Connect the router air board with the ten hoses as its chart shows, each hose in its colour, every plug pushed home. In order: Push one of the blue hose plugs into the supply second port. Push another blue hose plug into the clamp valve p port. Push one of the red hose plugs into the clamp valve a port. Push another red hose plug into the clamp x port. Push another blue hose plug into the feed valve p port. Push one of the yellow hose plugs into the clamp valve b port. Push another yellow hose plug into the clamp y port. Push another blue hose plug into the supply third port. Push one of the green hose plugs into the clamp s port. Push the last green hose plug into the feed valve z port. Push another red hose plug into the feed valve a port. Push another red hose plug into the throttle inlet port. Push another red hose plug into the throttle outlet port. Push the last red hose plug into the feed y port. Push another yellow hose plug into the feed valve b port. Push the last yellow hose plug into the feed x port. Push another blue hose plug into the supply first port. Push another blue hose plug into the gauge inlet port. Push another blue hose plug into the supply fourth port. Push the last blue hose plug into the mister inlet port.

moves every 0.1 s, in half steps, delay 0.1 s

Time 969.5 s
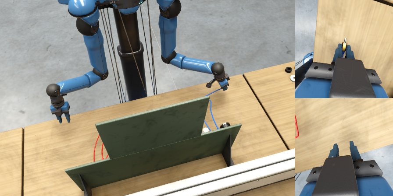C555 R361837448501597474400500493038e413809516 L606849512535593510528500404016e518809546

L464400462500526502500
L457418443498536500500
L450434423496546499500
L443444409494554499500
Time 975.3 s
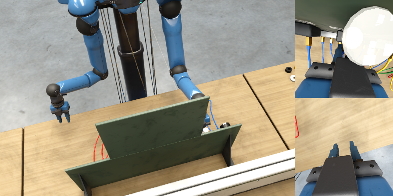C555 R361837448502597474400500493038e413809516 L555824412509593465403500474016e530798504

hold
hold
hold
L500502500
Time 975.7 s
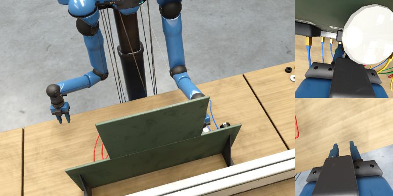C555 R362837447501597474400500493038e413809516 L555824412509593465403500474016e530799505

L501502496500500500512
L501502496
L501502496
hold
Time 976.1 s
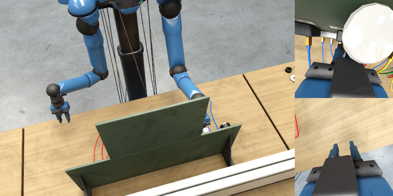C555 R361837448502597474400500492038e413809516 L555824412509593464403500474024e530799505

L500498500
L499490506
L497482514
L493470529
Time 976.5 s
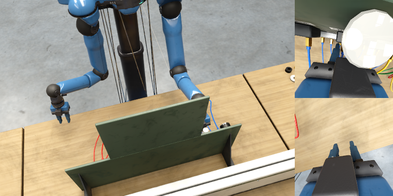C555 R362837447501597474400500492038e413809516 L555824412509593465403500474028e530799505

L488462546
L486468569
L489480590502498500511
L509498601
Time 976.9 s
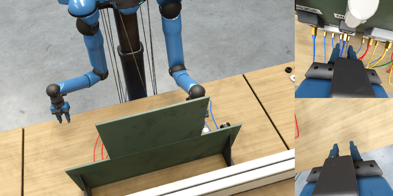C555 R361837448502597474400500492038e413809516 L552817422510593464403500474028e528801510

L531512605504496501500
L550522604506494501500
L561528600506494501500
L563530599506494501500
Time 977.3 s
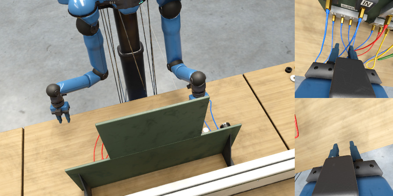C555 R361837448502597474400500492038e413809516 L558818445510594467404500471038e527806526

L565528599504494501500
L565528599504494501500
L565528599506494501500
L565528599506494501500
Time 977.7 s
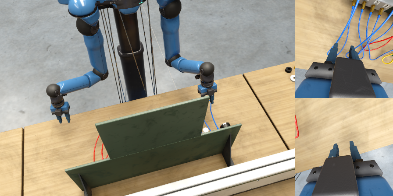C555 R362837448502597474400500492038e413809516 L572825466510595469405499467039e524808539

L565530599504494501500
L565530599504492499500
L565528599506492500500
L562528596506494500500
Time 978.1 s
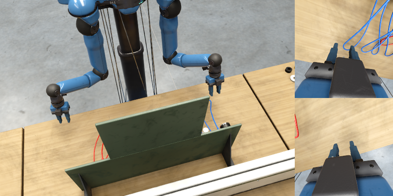C555 R361837448502597474400500492038e413809516 L586831488510596472407499463039e520809544

L558526589506494500500
L545520567
L530512543
L515504520502498499500
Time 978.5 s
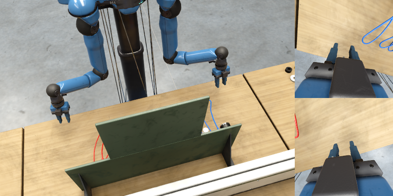C555 R362837448502597474400500492038e413809516 L598836507510596476408500460039e522809544

hold
hold
L500500500
hold
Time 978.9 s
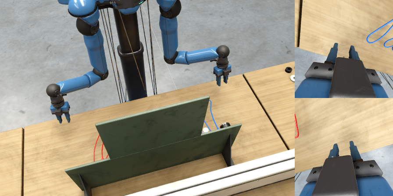C555 R361837448502597474400500492038e413809516 L600837509511597477409500459039e522809544

hold
hold
hold
hold
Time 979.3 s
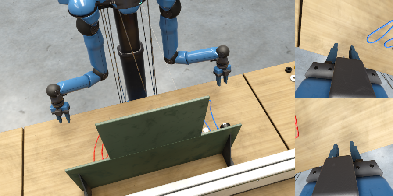C555 R362837448501597474400500492038e413809516 L600837509511597477409500459039e522809544

hold
hold
hold
hold
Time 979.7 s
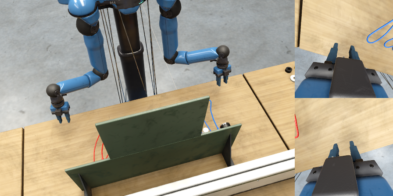C555 R362837448502597474400500492038e413809516 L600837509511597477409500459039e522809544

done
